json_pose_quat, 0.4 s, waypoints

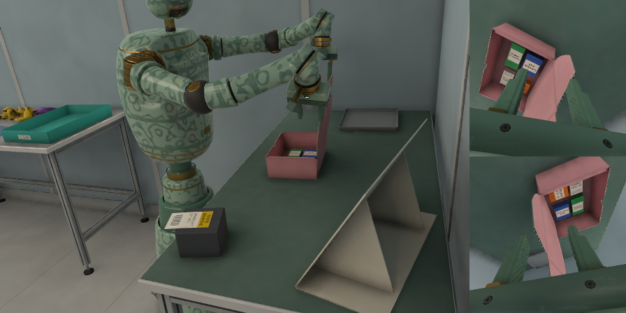R 600 -228 250, -7 54 -84, -99 6 12, 50. L 572 158 267, -5 -15 -99, 97 24 -8, 50. Base. Camera 798 -1320 595, -35 86 -38, 93 34 -12
{"right": {"position": [0.600, -0.228, 0.250], "rotation": [0.165, -0.645, 0.709, 0.234], "gripper": 0.050}, "left": {"position": [0.572, 0.158, 0.267], "rotation": [0.028, 0.613, 0.786, -0.075], "gripper": 0.050}, "base": [0.000, 0.000, 0.000]}

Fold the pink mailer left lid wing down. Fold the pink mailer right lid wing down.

{"right": {"position": [0.609, -0.203, 0.216], "rotation": [0.177, -0.667, 0.683, 0.239]}, "left": {"position": [0.611, 0.144, 0.223], "rotation": [0.029, 0.701, 0.707, -0.092]}, "base": [0.000, 0.000, 0.001]}
